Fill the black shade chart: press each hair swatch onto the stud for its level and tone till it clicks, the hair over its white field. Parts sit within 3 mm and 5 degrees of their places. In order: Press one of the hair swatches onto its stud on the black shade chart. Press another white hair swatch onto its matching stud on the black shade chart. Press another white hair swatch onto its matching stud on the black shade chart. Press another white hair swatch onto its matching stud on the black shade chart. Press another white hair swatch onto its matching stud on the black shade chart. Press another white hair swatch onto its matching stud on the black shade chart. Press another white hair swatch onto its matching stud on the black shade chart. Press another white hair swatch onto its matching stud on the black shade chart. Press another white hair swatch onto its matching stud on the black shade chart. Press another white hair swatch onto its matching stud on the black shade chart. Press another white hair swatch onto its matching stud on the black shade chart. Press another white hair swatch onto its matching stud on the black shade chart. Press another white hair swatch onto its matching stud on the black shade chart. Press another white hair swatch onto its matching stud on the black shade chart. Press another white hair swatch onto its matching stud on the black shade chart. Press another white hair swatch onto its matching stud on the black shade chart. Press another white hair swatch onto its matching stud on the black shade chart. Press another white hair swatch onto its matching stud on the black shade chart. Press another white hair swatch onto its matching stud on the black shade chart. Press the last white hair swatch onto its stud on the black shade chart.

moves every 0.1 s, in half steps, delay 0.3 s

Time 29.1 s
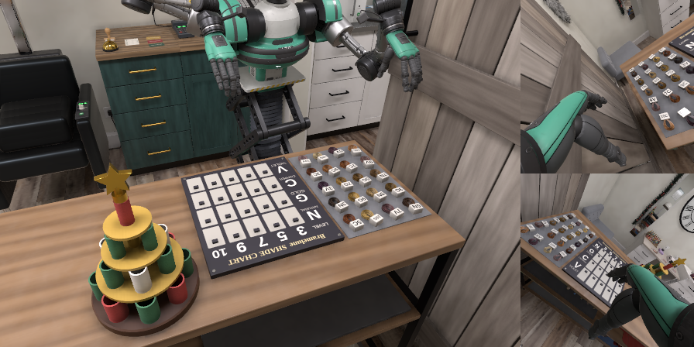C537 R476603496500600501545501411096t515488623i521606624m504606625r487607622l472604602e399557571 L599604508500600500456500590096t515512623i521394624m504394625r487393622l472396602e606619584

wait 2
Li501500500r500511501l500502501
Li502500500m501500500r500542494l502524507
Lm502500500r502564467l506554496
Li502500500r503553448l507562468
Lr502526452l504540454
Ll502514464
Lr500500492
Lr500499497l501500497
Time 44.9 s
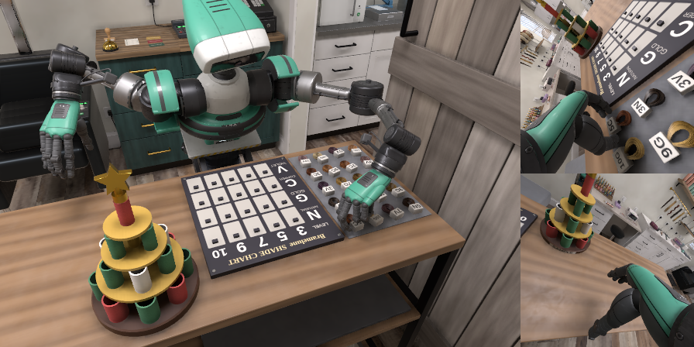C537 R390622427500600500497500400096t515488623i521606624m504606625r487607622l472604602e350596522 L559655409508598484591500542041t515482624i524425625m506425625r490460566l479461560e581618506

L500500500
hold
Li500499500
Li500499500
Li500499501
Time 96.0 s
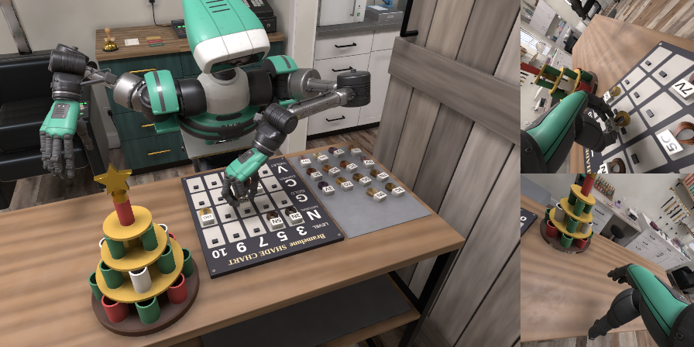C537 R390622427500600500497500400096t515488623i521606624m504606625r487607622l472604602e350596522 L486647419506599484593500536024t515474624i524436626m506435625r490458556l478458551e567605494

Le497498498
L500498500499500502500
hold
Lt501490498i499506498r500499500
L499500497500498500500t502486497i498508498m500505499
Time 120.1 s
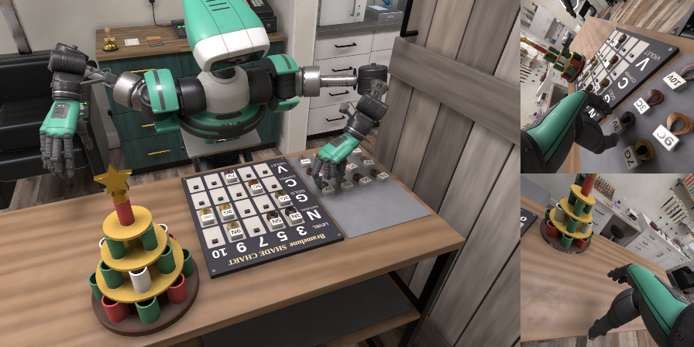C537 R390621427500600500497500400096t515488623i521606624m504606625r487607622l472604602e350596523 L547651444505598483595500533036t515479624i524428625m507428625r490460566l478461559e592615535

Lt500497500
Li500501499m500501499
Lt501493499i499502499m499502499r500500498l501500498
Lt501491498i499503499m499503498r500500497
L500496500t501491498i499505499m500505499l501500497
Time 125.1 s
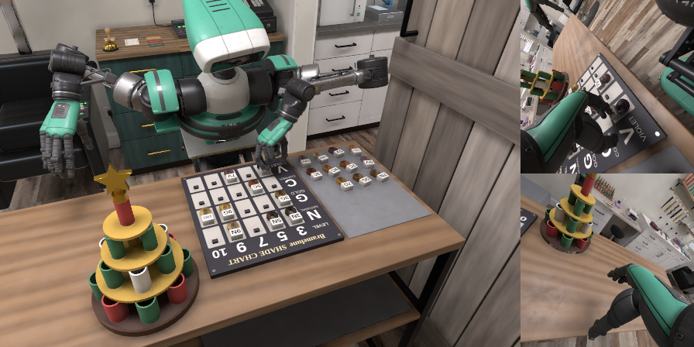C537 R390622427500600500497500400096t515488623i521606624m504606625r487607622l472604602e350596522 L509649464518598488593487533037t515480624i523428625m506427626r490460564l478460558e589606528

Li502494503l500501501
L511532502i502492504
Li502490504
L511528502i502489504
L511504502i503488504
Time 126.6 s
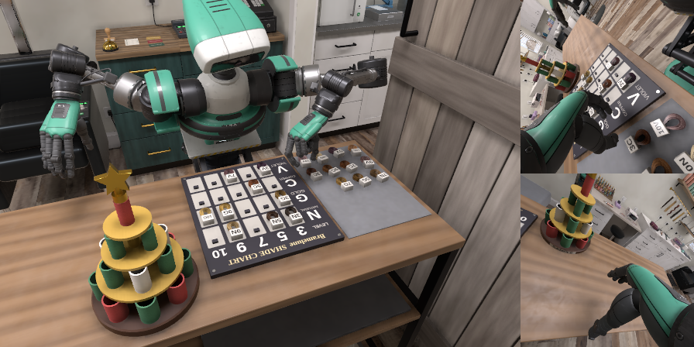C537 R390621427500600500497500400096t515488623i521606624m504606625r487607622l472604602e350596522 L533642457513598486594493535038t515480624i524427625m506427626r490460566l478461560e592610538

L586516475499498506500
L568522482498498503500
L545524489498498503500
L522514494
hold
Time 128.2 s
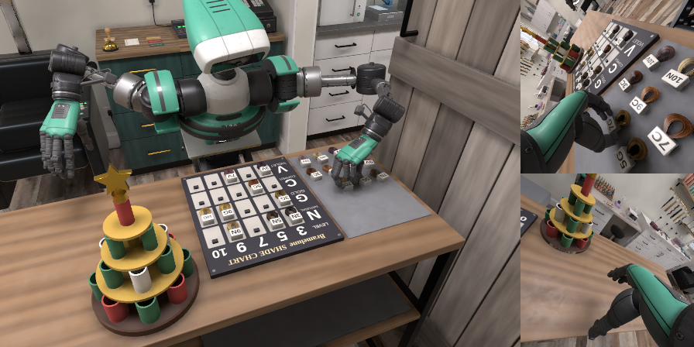C537 R390622427500600500497500400096t515488623i521606624m504606625r487607622l472604602e350597522 L561655449506599484593500537029t515476624i524431625m506432626r490460566l478461560e594618544

Lt501492498i499502499m500504498r500500498l501499498
Lt501491498i499503499r500500497
L500496500i499504499m500504499l501499497
L500482500r500500497
L494466499r500500497l500500498
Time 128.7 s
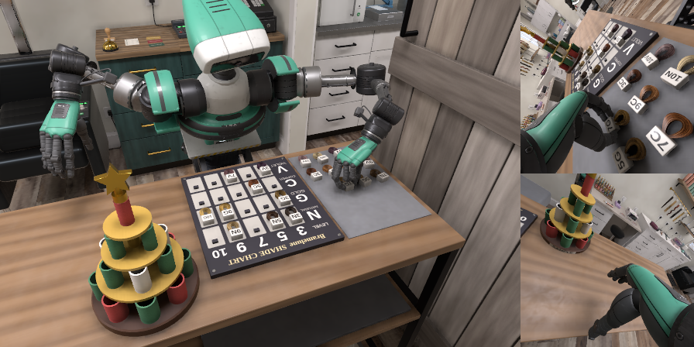C537 R390622427500600500497500400096t515488623i521606624m504606625r487607622l472604602e350596522 L561656449506599484593500537025t515475624i524434625m506435625r490459565l478461559e594618544

L473460491500502500500l500500498
L449464480r500500497l500500498
L425472470
L409478466r500499497l500499498e489474447
L403484465
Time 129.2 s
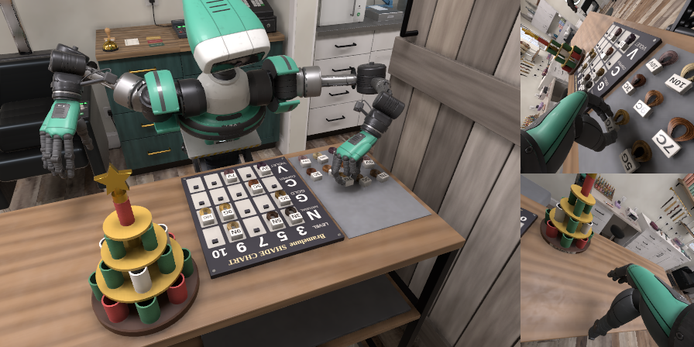C537 R391621427500600500497500400096t515488623i521606624m504606625r487607622l472604602e350596522 L559650448506598484593500536024t515474624i523434625m506435625r490460561l479460555e593617542

L403488465498502499500
L403494465r500499498l500499498
L402494462e471478430
L402496462499502502500e467478433
L401498464t500492498r499499499e463482432
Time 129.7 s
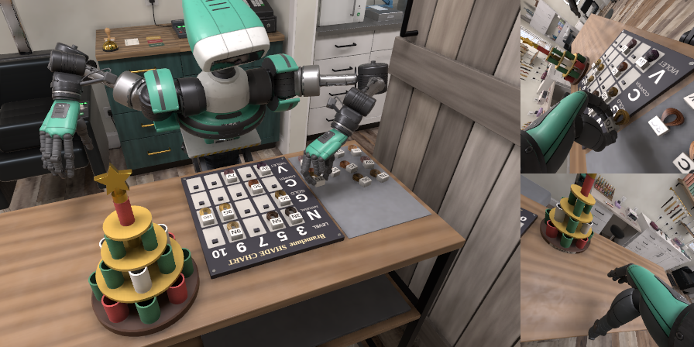C537 R390622427500600500497500400096t515488623i521606624m504606625r487607622l472604602e350596523 L536645440507598484594499535024t515474624i523434625m506435625r490459558l478459553e590611528

L403500465e455482430
L404508466e454484436
L411512467e450486439
L422518471499502502500e456494449
L446522478
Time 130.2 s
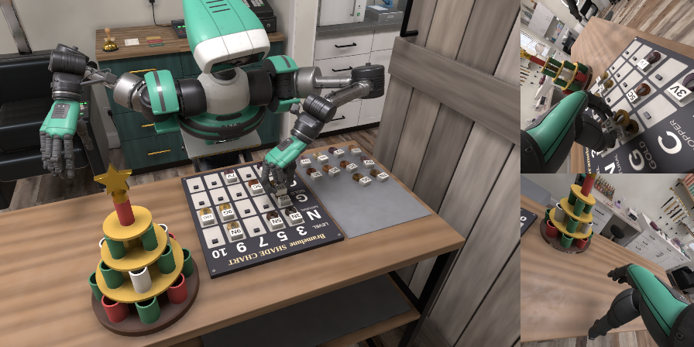C537 R390622427500600500497500400096t515488623i521606624m504606625r487607622l472604602e350596522 L509645430507599484594499534024t515474624i523434625m506435625r490458556l478458551e580606509

L466522487
L484516495
L496506500498500499500
hold
hold
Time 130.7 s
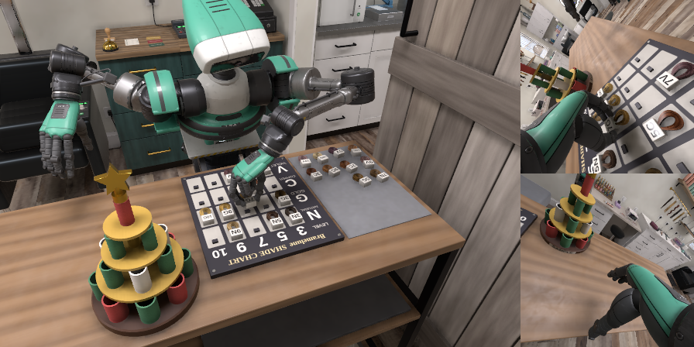C537 R390622426500600500497500400096t515488623i521606624m504606625r487607622l472604602e350596522 L492650423506599484594500533024t515474624i523434625m506435625r490458556l478458551e570605497

L500502496500504500500t501490498i500504499m500505498
L501504491500508500500t501487497i500506499m500507498
L499506490t501486497
L498508492i499507498m499508497
L498512496i499507498
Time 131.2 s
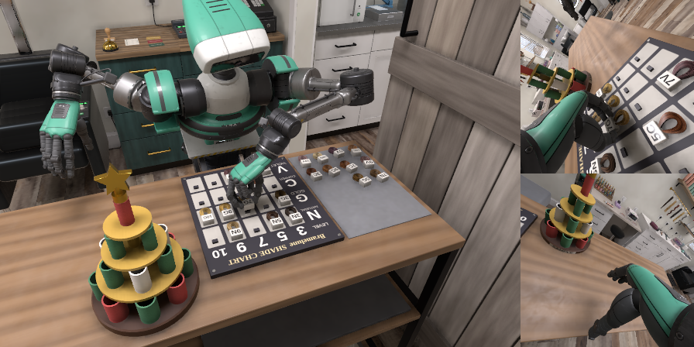C537 R390622427500600500497500400096t515488623i521606624m504606625r487607622l472604602e350596522 L491651423506598483595499532024t515474624i524434625m506435625r490458556l478458551e570605496

L500514500t501486496r500499500
hold
L502504501
hold
hold
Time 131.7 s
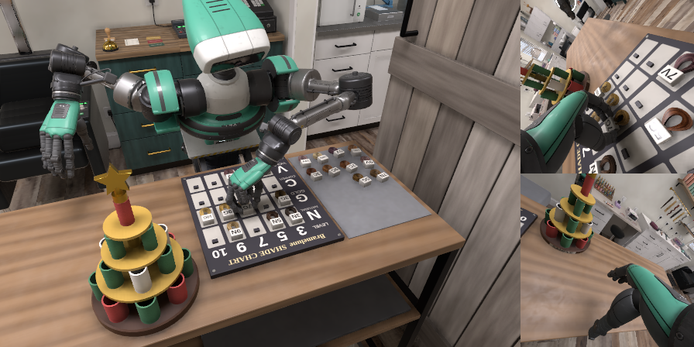C537 R390622427500600500497500400096t515488623i521606624m504606625r487607622l472604602e350596522 L491653421506598483595500530023t515473624i524435625m506436625r490457556l478458551e569607495

Lt501493498i499503499m500504499
L502502501t500500501i500501500m500501500
L502500501t500501500i500499500m500499500
Lt500501500i500498500m500498500
L500498500t500502500i500497500m500497500
L500494500t500503500i500497500m500497500
L498480499502500497500t500505500i500495500m500494500r500502503l501502502
L500468500502500492500t501503500r500501503l500501503
L518472501504500486500r500502507l501502506
L535484499505500484500r500500504l500500504
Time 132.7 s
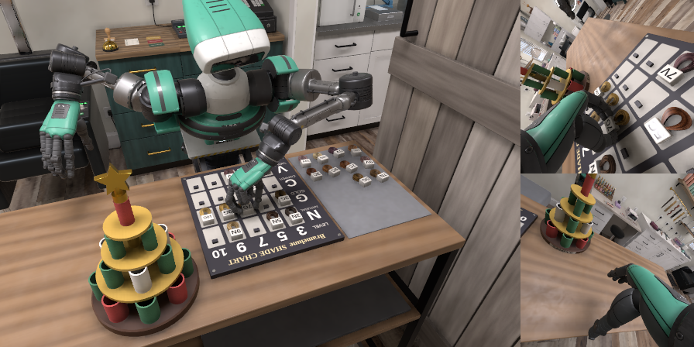C537 R390622427500600500497500400096t515488623i521606624m504606625r487607622l472604602e350596522 L491653421506598483595499530029t514477624i524432625m506432625r490457556l478458551e569607495

L535496499505500487500e496484502
L522506501503500490500r500500502l500500502
L509512501
L502520501501500498500r500500502
L502532501r500500502l501500501
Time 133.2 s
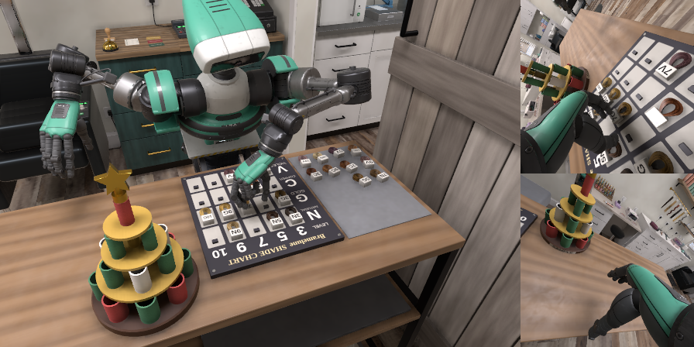C537 R390622427500600500497500400096t515488623i521606624m504606625r487607622l472604602e350596522 L496648421516598487595488530037t515480624i524428625m506427625r490459562l478460557e567603495

L503546499i500498501
L505546499
L509542501i501493503r500501501l500501501
Li502490504
Li503489504
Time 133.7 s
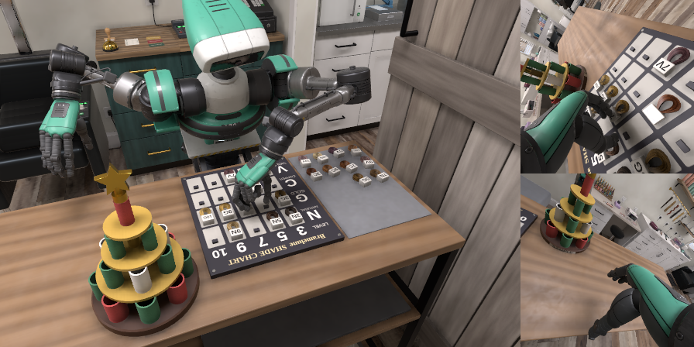C537 R390621427500600500496500400096t515488623i521606624m504606625r487607622l472604602e350596523 L496650421516598486595488530035t515480624i523432623m506427625r490459565l479460559e567604494

L512534500i503487505
L512506500i504486505
L515478502i504485504e495478504
L537466512502498497500i504487502
L561460526498496499500i501495500
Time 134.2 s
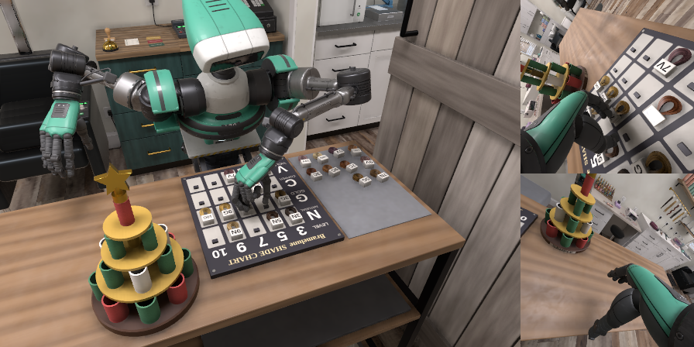C537 R390622427500600500497500400096t515488623i521606624m504606625r487607622l472604602e350596522 L496650421515598486595489530034t515480624i522433623m506427625r490460566l478461560e568604495

L585472540497494501500i498506499
L600482544498494503500i498508498e562510573
L604492544500494504500i498507498e560512581
L604496544500492504500e553518581
L603498545500492504500e547522583
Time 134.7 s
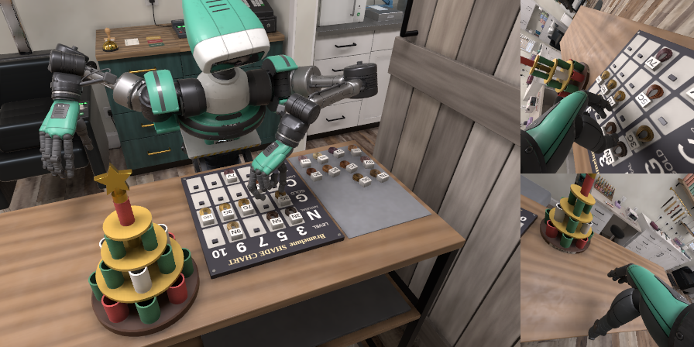C537 R390621427500600500497500400096t515488623i521606624m504606625r487607622l472604602e350596522 L509643426517598487594488532041t515480624i526420627m506427625r490460566l478461560e575602503

L603500545500492504500e539526580
L604502544500492504500e531524578
L604504544498492503500
L604506544498494503500
L601510544500494504500
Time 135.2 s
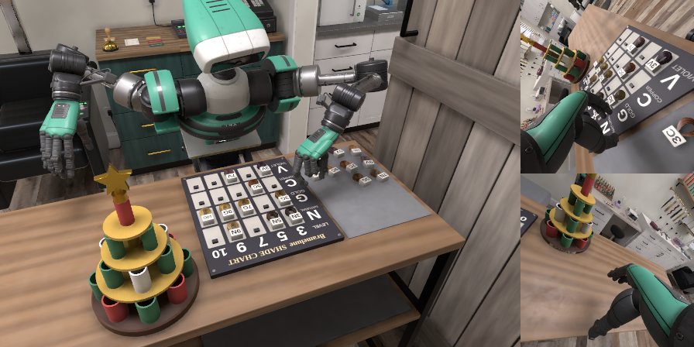C537 R390622427500600500497500400096t515488623i521606624m504606625r487607622l472604602e350597522 L536642438513598486592493539037t515480624i524427625m506427625r490460566l478461560e588607525

L598512542500492504500
L591514538500492504500
L572518532500494504500
L550520522499496502500
L526514510500496500500
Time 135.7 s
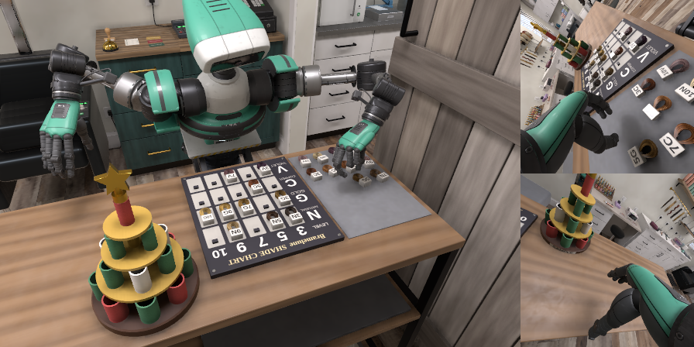C537 R390622427500600500497500400096t515488623i521606624m504606625r487607622l472604602e350596522 L563644449510598485589498545037t515480624i524427625m506427625r490460566l478461560e593615544

L508504502500498500500
L500500500
hold
L500504500
L499520502
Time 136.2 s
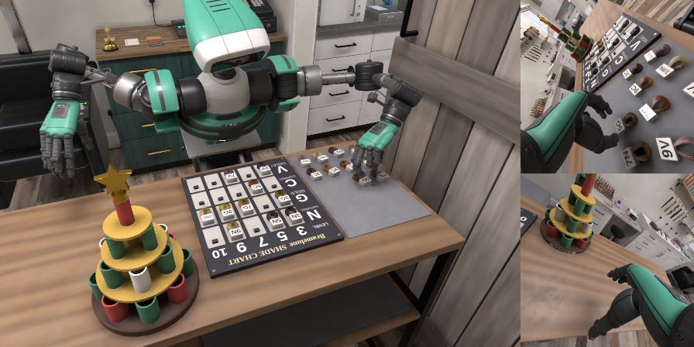C537 R390621427500600500497500400096t515488623i521606624m504606625r487607622l472604602e350596522 L575647454508598484587501548037t515480624i524427625m506427625r490460566l478461560e594618551

L497538501t500498500i500502500m500503500
L499542502t500495500i500505500m500505500
L502534501m500505500
L500518500t500495500i500505500m500505500
Lt500495500i500505500m500505500
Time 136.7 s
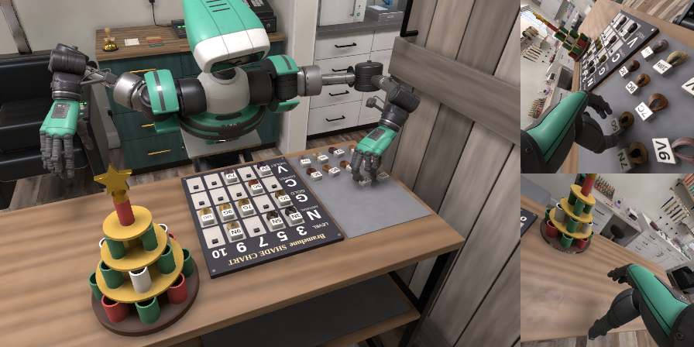C537 R390622427500600500497500400096t515488623i521606624m504606625r487607622l472604602e350596522 L574653454508598485588500548035t515479624i524428625m506429625r490460566l478461560e594619552

hold
Lt500497499i500501500m500501499
Lt500493498i500502499m500502498r500500498l501499498
Lt501491498m500503498r500500497
L500496500t501491498i499504499m500505499l501499497
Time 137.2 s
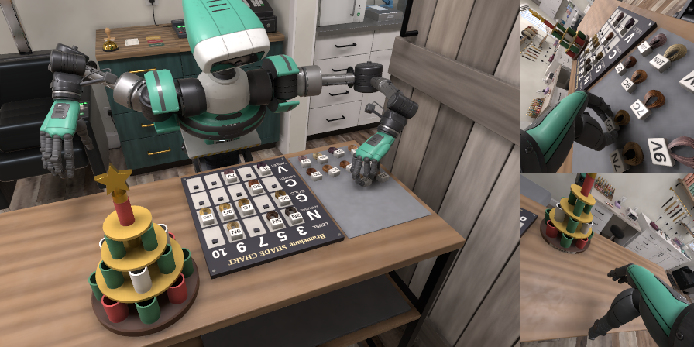C537 R390622427500600500497500400096t515488623i521606624m504606625r487607622l472604602e350596522 L574656454508598485587500548025t515474625i524434626m506434626r490460566l478461560e594620553

L500482500m500505499r500500497
L496466500i499505499r500500497l501500498e501486494
L473462491500502500500l500500498
L447464479500504500500r500500497l500500498
L423472469500506500500
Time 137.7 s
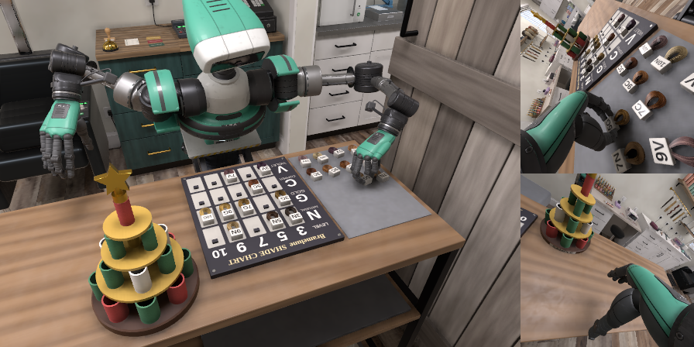C537 R390622427500600500497500400096t515488623i521606624m504606625r487607622l472604602e350596522 L574654454508598485587501548024t515473624i523433625m506434625r490460562l479460557e594619552

L408478463500506500500r500499497l500499498
L401484464500506500500e495480444
L399488463500506500500e492478442
L399492463500506500500r500499498l500499498e488480437
L399494463500506500500e484480435
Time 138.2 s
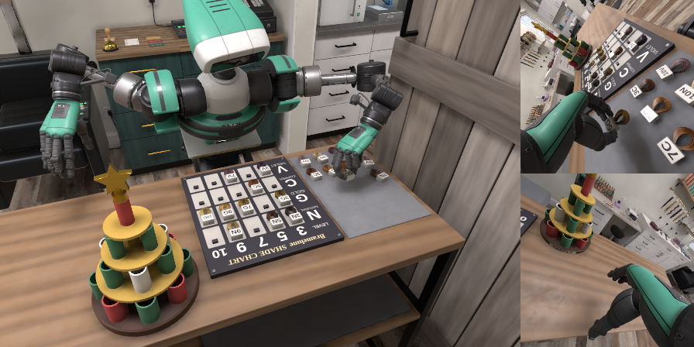C537 R390622427500600500497500400096t515488623i521606624m504606625r487607622l472604602e350596522 L557646447508599485589500545024t515473624i523434625m506434625r490459559l478460554e593615544

L399496463499506502500e479480432
L399500463499506502500r499499499e474478432
L402504462497506501500
L404506463498506499500
L409510466500506500500
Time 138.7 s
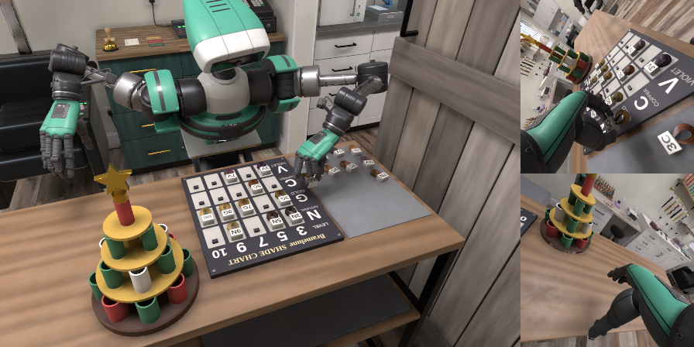C537 R390622427500600500497500400096t515488623i521606624m504606625r487607622l472604602e350596522 L530644438507599485592500540024t515473624i523434625m506434625r490458556l478458551e589609526

L417516471499506502500e464494442
L441522478499504502500e471496458
L466524487499504502500
L485516494
hold
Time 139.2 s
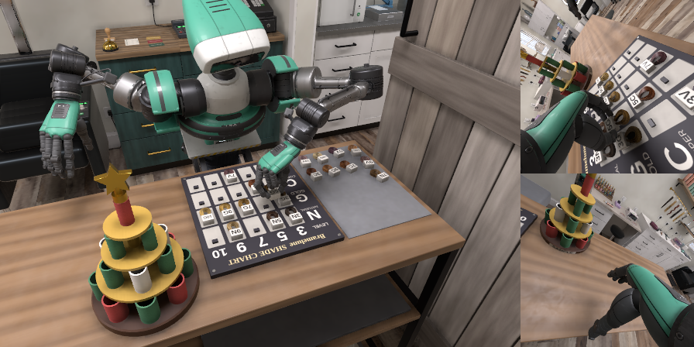C537 R390622427500600500497500400096t515488623i521606624m504606625r487607622l472604602e350596522 L506648428506599484594500535024t515473624i523434625m506434625r489458556l478458551e580606508

hold
hold
hold
L501502498498502499500t500490498m500505498r500499500
L500504496500506500500t501487496i499507498m500507497
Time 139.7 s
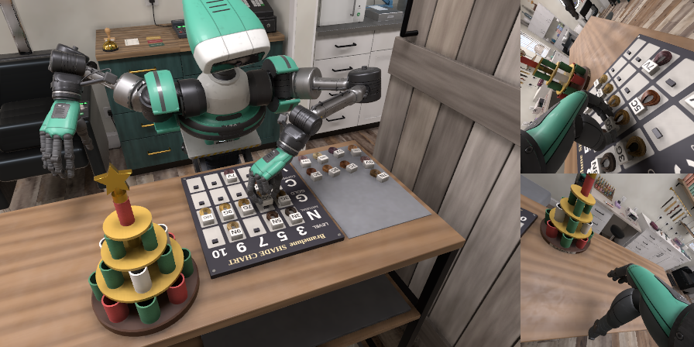C537 R390622427500600500497500400096t515488623i521606624m504606625r487607622l472604602e350596522 L503650427505599484594500533024t515473624i523434625m506434625r489458556l478458551e578606504

L500506493t501486496
L500508493500502500500
L499512497m499507498
L500514500
L501510503
hold
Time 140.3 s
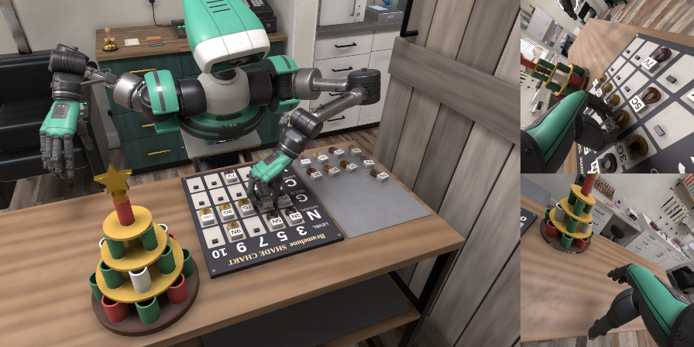C537 R390622427500600500497500400096t515488623i521606624m504606625r487607622l472604602e350596522 L503652426505599484595500531023t515473624i523434625m507435625r490457556l478458551e577608503

L500504500
hold
Lt501489498i500505499m500506498
L502502501t500496500i500502500m500502500
Lt500501500i500499500m500499500
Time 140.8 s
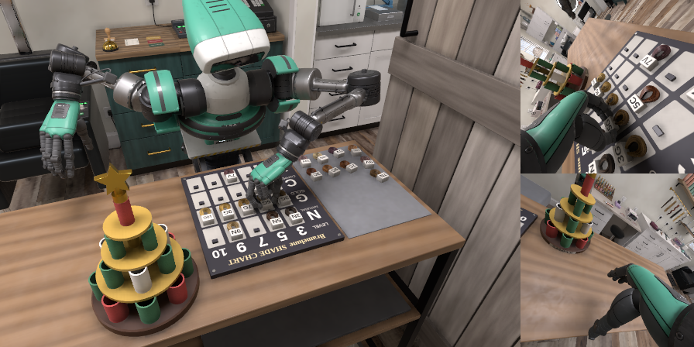C537 R390622427500600500497500400096t515488623i521606624m504606625r487607622l472604602e350596522 L503653426505598483595500531023t515473624i523434625m506435625r490457556l478458551e577608503

L502500501t500501500i500499500m500498500
Lt500502500i500498500m500498500
L500498500t500502500i500498500m500498500
L500494500501500498500t500504500i500495500m500495500r500501501l500501501
L500480500501500494500r500500503l500500503
L500470500502500489500t500503500r500502506l501502505
L516472500503500488500r500501504l501501503
L532482500506500485500r500503504l501503504e494474503
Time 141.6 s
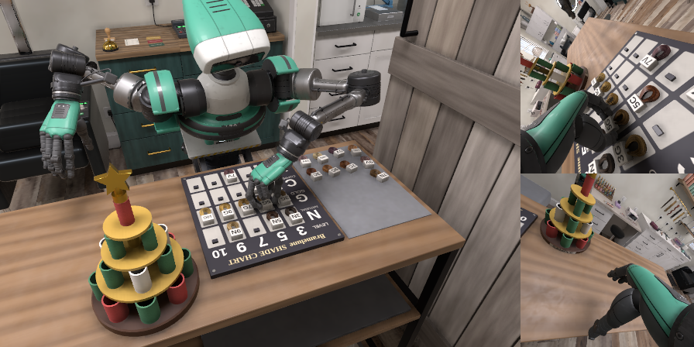C537 R390622427500600500497500400096t515488623i521606624m504606625r487607622l472604602e350597522 L503653426505599484595500531030t515476624i523431625m506431626r490457556l478458551e577608503

L532494500505500487500r500502504e496484502
L521504500503500490500l501501503e499494502
L512516500
L503520499r500499501
L500530500r500499501l500499501
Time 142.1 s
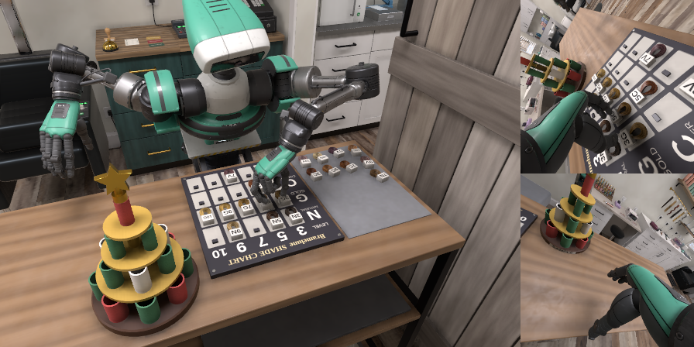C537 R390621427500600500497500400096t515488623i521606624m504606625r487607622l472604602e350596522 L508648426516598487595488530036t515479624i524427625m506428625r490460563l479462557e575603503

L503544499
L507544500i501496502
L509540501i502493503
Li502491504
Li503489504
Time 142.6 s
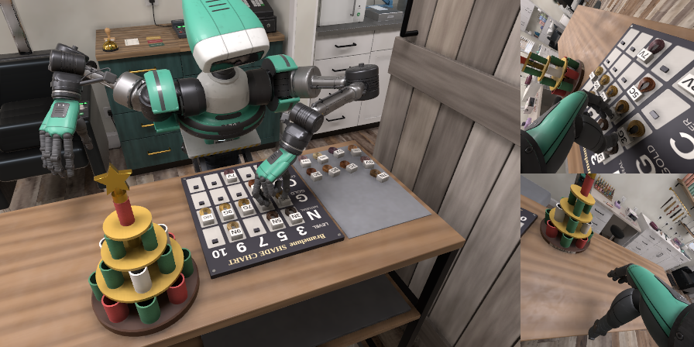C537 R390621427500600500496500400096t515488623i521606624m504606625r487607622l472604602e350596523 L509650426517598486594488531034t515479624i522432623m506428625r490460566l479461559e575604503

L512534500i503488504
L512506500i504487504
L515478502504500493500i504486504e495480501
L536464514500498496500i503488502e513480526
L562460529498496499500i500497500e532490548
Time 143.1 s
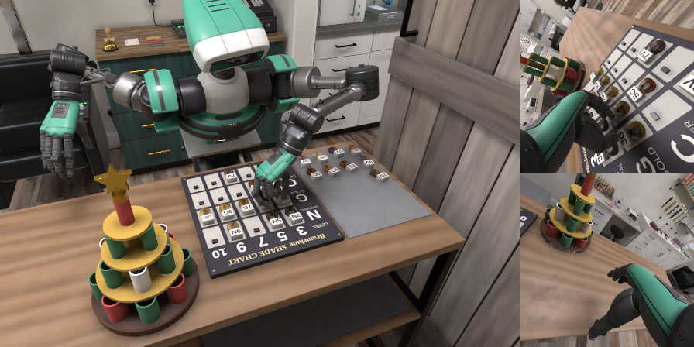C537 R390622427500600500497500400096t515488623i521606624m504606625r487607622l472604602e350596522 L508650426515598486595489531034t515479624i523433624m506428625r490460566l479461560e576605503

L586470543499494502500i498506499e546502568
L600484546498494503500i498508498e548514576
L607492543498494503500e545522582
L607494543498492503500e539524580
L606496545500492504500e532524581
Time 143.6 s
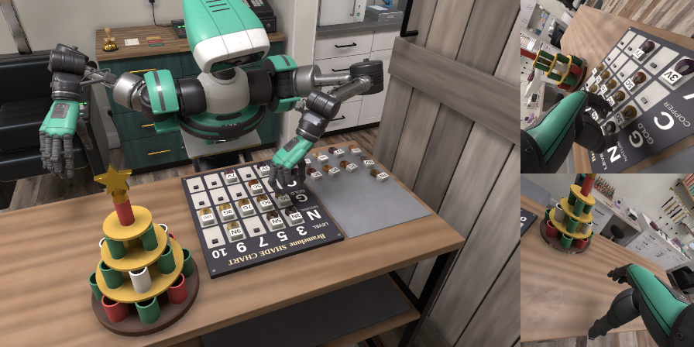C537 R390621427500600500497500400096t515488623i521606624m504606625r487607622l472604602e350596522 L521643431517598487593488533039t515479624i525421627m506428625r490460566l479461560e581603512

L607500547500492504500e525526577
L606502545500492504500e520524574
L606506545500492504500e513524570
L606506545498492503500
L605506546498492503500
